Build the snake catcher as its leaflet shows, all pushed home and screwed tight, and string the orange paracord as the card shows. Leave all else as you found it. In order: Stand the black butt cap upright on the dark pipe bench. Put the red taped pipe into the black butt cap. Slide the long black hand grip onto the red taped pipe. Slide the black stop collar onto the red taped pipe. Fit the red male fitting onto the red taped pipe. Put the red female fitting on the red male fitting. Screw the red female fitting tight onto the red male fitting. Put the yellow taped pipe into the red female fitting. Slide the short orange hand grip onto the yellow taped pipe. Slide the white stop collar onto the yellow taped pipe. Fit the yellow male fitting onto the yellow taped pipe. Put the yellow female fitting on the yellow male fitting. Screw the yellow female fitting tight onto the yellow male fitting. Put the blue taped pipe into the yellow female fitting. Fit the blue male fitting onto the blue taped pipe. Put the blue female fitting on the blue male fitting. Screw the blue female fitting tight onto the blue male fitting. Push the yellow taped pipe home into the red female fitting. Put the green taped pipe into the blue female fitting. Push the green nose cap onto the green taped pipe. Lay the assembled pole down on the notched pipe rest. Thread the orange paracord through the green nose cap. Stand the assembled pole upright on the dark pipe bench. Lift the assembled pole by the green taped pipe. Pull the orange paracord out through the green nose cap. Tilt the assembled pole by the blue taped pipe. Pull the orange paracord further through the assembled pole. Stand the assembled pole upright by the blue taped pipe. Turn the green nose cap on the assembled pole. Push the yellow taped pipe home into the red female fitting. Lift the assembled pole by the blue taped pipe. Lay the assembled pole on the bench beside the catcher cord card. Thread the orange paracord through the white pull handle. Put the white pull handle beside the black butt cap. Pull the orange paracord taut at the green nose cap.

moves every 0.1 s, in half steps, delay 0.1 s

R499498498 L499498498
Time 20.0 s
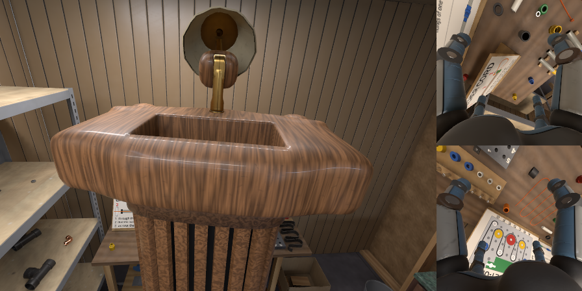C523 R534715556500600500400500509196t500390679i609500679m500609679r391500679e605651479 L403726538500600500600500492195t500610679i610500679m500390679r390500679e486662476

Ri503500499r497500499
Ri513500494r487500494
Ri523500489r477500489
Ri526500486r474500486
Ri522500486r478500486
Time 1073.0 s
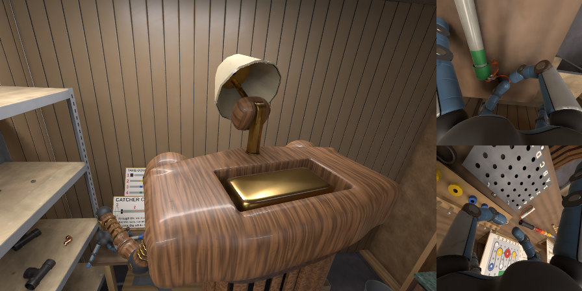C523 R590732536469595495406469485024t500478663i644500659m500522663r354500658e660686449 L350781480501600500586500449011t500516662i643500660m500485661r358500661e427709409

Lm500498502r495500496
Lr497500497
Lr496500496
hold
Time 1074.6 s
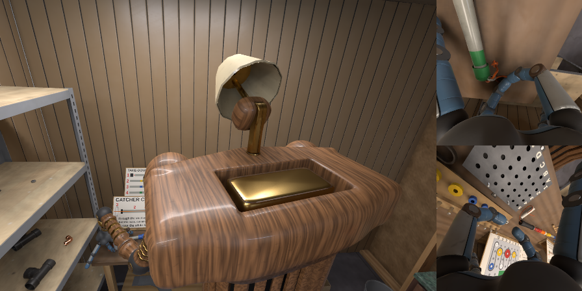C523 R590732536469595495406469485024t500478663i644500659m500522663r354500658e660686449 L350781480500600500586500449000t500507664i645500658m500492664r355500658e427709409

Li492500506r508500506
Li492500506r508500506
Li492500506r508500505
Li492500505r508500505
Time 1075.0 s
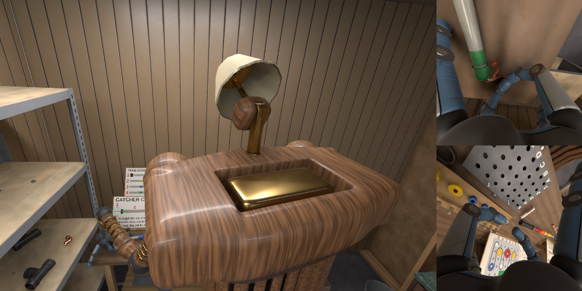C523 R590732536469595495406469485024t500478663i644500659m500522663r354500658e660686449 L350781480500600500586500449000t500507664i636500666m500492664r365500666e427709409

Li492500505r508500505
Li492500505r506500504
Li492500505r506500504
L501502497i492500505r506500503
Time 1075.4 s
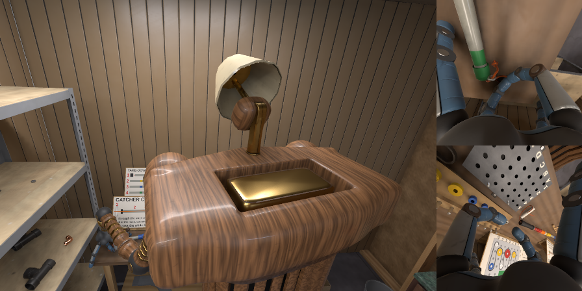C523 R590732536469595495406469485024t500478663i644500659m500522663r354500658e660686449 L350781480500600501586500449000t500507664i632500668m500493665r374500672e427709409

L501498497i492500505
L501492497i492500505e493496499
L501484497i492500505r501500501e491496500
L499478498i493500504
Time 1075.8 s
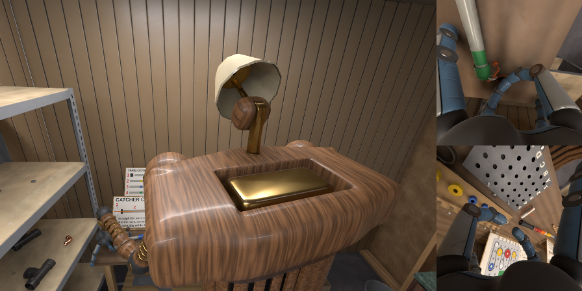C523 R590732536469595495406469485024t500478663i644500659m500522663r354500658e660686449 L350780480501600501586500449000t500507665i627500671m500493665r379500674e426709409

L500474500
L501472502i497500501
L501472502
L502472499
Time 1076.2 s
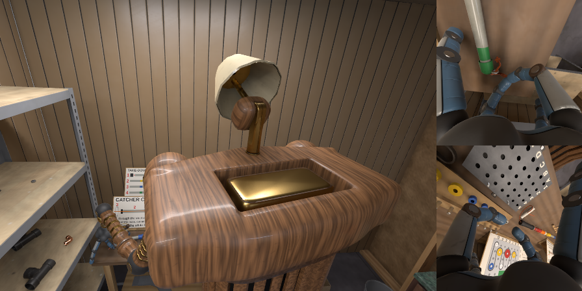C523 R590732536469595495406469485024t500478663i644500659m500522663r354500658e660686449 L350774481500600500586500449000t500507665i621500675m500493665r379500675e426709409

L502472499
L502474499
L502472499
L502472499
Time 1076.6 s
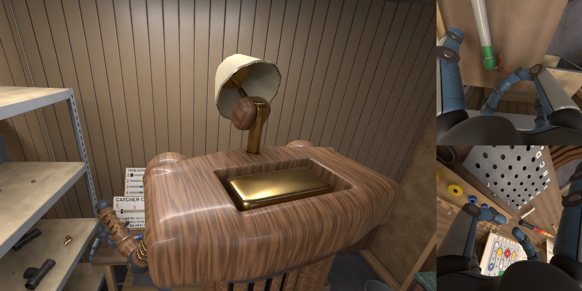C523 R590732536469595495406469485024t500478663i644500659m500522663r354500658e660686449 L351768481500600500586500449000t500507665i621500675m500493665r379500675e426709409

L502472499
L502474499
L502476499
L500480500
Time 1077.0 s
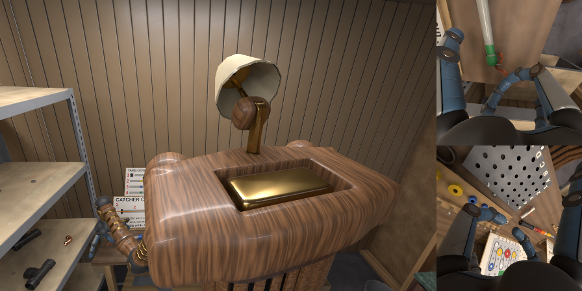C523 R590732536469595495406469485024t500478663i644500659m500522663r354500658e660686449 L351763481500600500586500449000t500507665i621500675m500493665r379500675e425709409

L499484498
L501490497
hold
hold
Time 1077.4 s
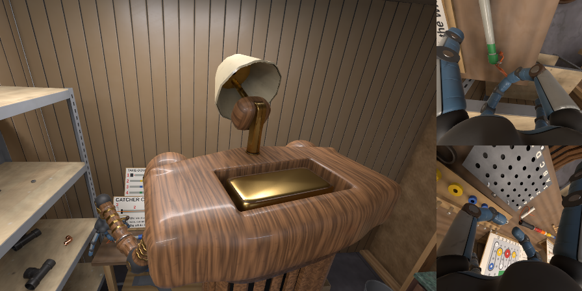C523 R590732536469595495406469485024t500478663i644500659m500522663r354500658e660686449 L351760481500600500586500449000t500507665i621500675m500493665r379500675e425708410

L499500498
hold
L499492498500498500500
L502480499500496500500
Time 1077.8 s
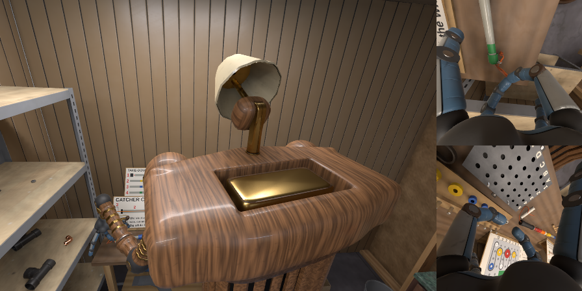C523 R590732536469595495406469485024t500478663i644500659m500522663r354500658e660686449 L351760481500600500586500449000t500507665i621500675m500493665r379500675e425708410

L504472500500490500500
L504472500500484500500
L504476500500480500500
L507478501500476500500
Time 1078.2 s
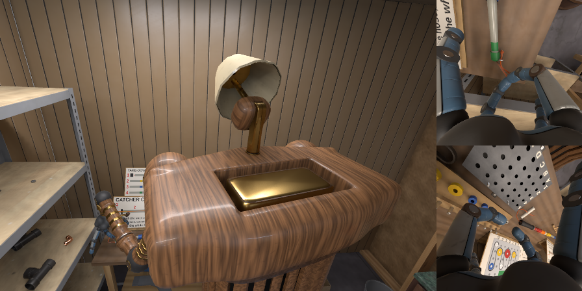C523 R590732536469595495406469485024t500478663i644500659m500522663r354500658e660686449 L352754482500600500590500457000t500507665i621500675m500493665r379500675e425708410

L509482500500472500500
L509486500499468498500
L509490500499462498500
L509492500500454500500
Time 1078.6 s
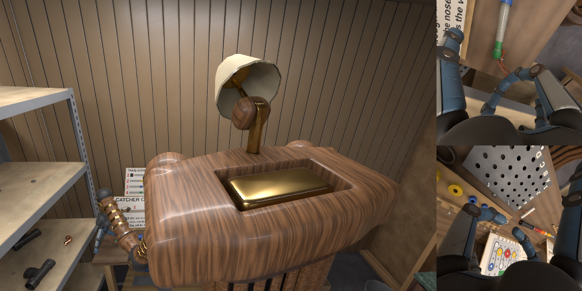C523 R590732536469595495406469485024t500478663i644500659m500522663r354500658e660686449 L354750482500600500598500480000t500507665i621500675m500493665r379500675e426708412

L512496501498442501500
L514496502500432500500
L516496502500424500500
L515498500500418500500e511504506
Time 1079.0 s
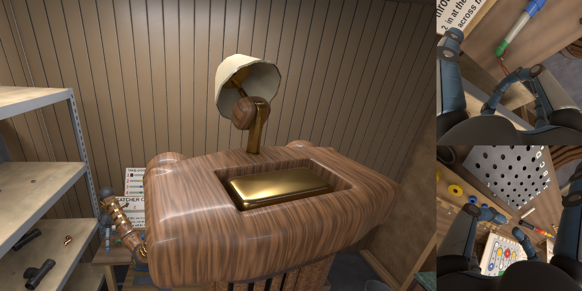C523 R590732536469595495406469485024t500478663i644500659m500522663r354500658e660686449 L357750483500600500596500527000t500507665i621500675m500493665r379500675e428709414

L513498499500418500500
L509500496500420500500
L508504494500420500500
L505508491500418500500
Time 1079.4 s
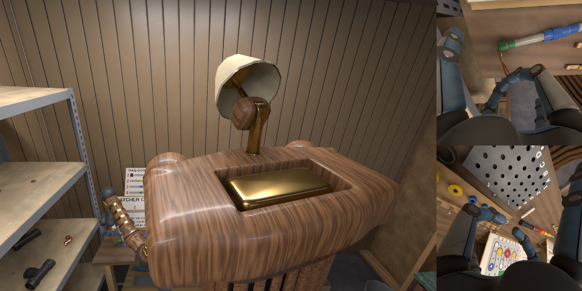C523 R590732536469595495406469485024t500478663i644500659m500522663r354500658e660686449 L359750483500600500561500579000t500507665i621500675m500493665r379500675e432710415

L503510488500418500500
L503514483500422500500
L503518483500434500500
L503522483498446501500
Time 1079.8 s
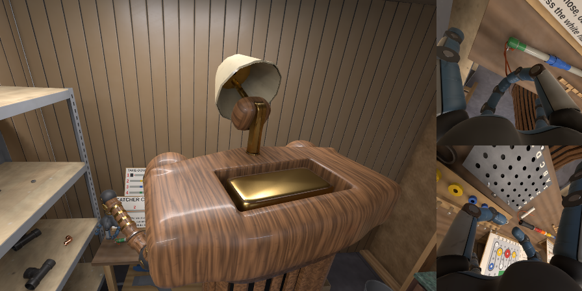C523 R590732536469595495406469485024t500478663i644500659m500522663r354500658e660686449 L360753481500600500505500600000t500507665i621500675m500493665r379500675e436711416

L501526482499456503500
L499532478501462502500
L501536478500468500500
L501540478500474500500
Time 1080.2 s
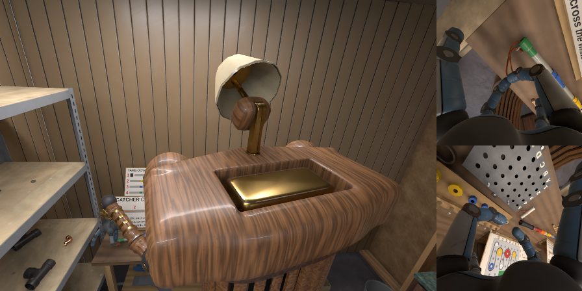C523 R590732536469595495406469485024t500478663i644500659m500522663r354500658e660686449 L360759477500600500471500596000t500507665i621500675m500493665r379500675e439713414

L500540480500482500500
L499538483500490500500
L500538485
L499536487
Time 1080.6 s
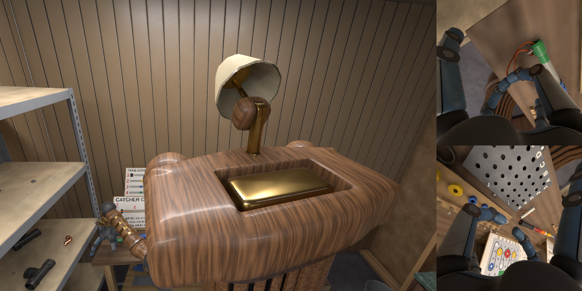C523 R590732536469595495406469485024t500478663i644500659m500522663r354500658e660686449 L360768473500600499460501591000t500507665i621500675m500493665r379500675e442714411

L499536487
L498534490
L499526492
L500512496503498501500
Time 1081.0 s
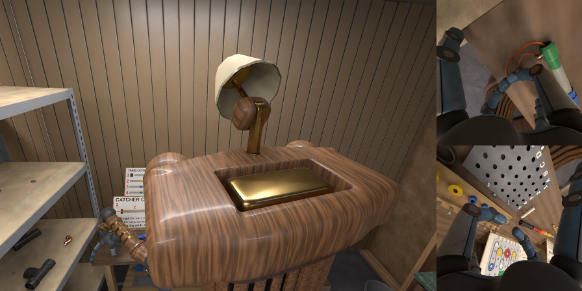C523 R590732536469595495406469485024t500478663i644500659m500522663r354500658e660686449 L360776471500600499460501592000t500507665i621500675m500493665r379500675e443715409

hold
L499498498500500500500
hold
hold
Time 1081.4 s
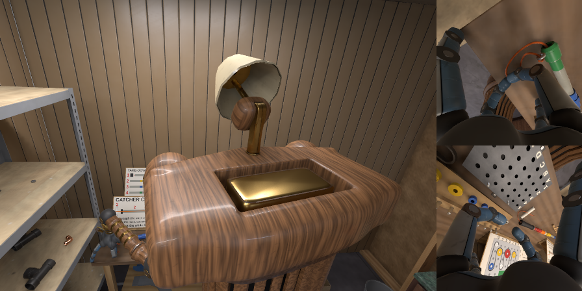C523 R590732536469595495406469485024t500478663i644500659m500522663r354500658e660686449 L360777471500600500459500591000t500507665i621500675m500493665r379500675e443715409

L499502498
L501504497t500501497i506500497m500502496r494500497
Lt500513500i515500491m500489498r484500490
L501502497t500517499i521500486m500477501r484500490
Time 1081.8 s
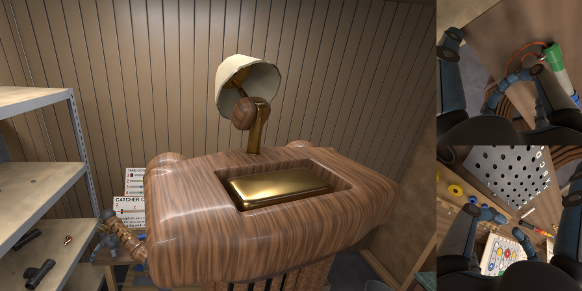C523 R590732536469595495406469485024t500478663i644500659m500522663r354500658e660686449 L360777471500600500459500591000t500510663i626500672m500492663r374500672e443715409

L502500499t500519500i519500487m500478500r484500489
L505496498t500512499r487500490
L510484498t500507499i506500495
L513474499
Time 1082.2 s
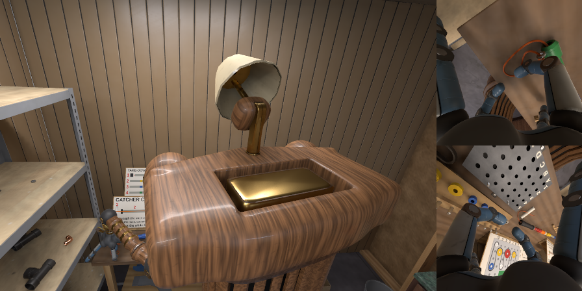C523 R590732536469595495406469485024t500478663i644500659m500522663r354500658e660686449 L361777471500600500459500591037t500528663i645500659m500471663r357500660e444715408

L518464501t500501500
L525456502501502502500i503500497
L533450505505512502500
L540446511509520505500
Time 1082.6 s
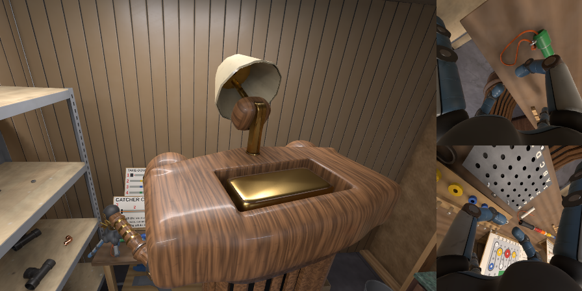C523 R590732536469595495406469485024t500478663i644500659m500522663r354500658e660686449 L366768472499600501461499592040t500530663i643500660m500470663r354500658e446716407

L545442517513528510500
L550440519516536511500
L550442519516538511500i504500496
L546448519516534511500
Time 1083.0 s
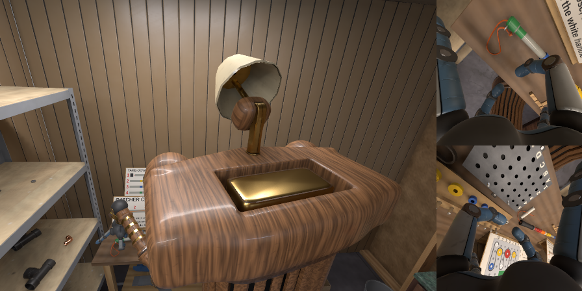C523 R590732536469595495406469485024t500478663i644500659m500522663r354500658e660686449 L376755476492599512484487598040t500530663i643500660m500470663r354500658e453719401

L535460515512526508500
L522474510508518503500i503500497
L509488505504510500500
L502496499i503500497
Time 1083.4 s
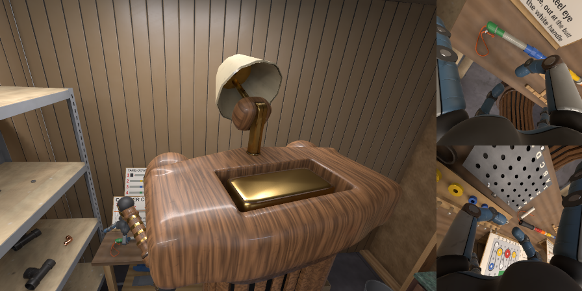C523 R590732536469595495406469485024t500478663i644500659m500522663r354500658e660686449 L383747480490597521503479598040t500530663i643500660m500470663r354500658e457720396

hold
hold
Li503500497
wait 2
L497500497i503500497
hold
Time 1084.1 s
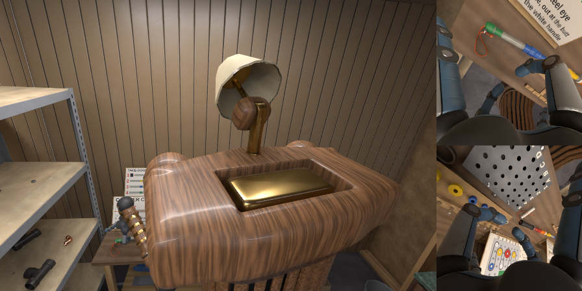C523 R590732536469595495406469485024t500478663i644500659m500522663r354500658e660686449 L384747480490597522503478598040t500530663i641500662m500470663r354500658e457720396

L498500496i503500497
Li503500497
Li506500494
hold
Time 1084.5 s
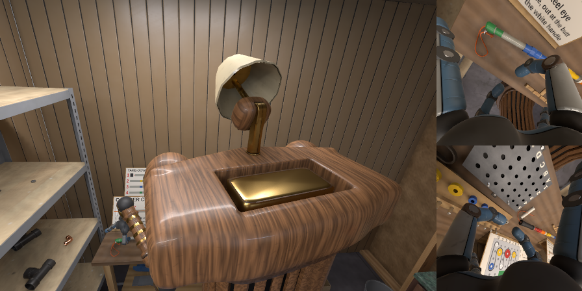C523 R590732536469595495406469485024t500478663i644500659m500522663r354500658e660686449 L383747480490597522503478598040t500530663i639500664m500470663r354500658e457720396

hold
hold
hold
hold
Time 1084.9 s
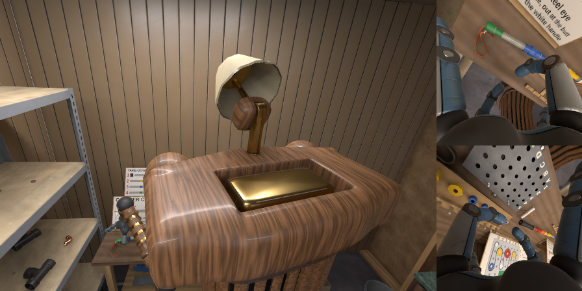C523 R590732536469595495406469485024t500478663i644500659m500522663r354500658e660686449 L383747480490597522503478598040t500530663i640500663m500470663r354500658e457720396

done
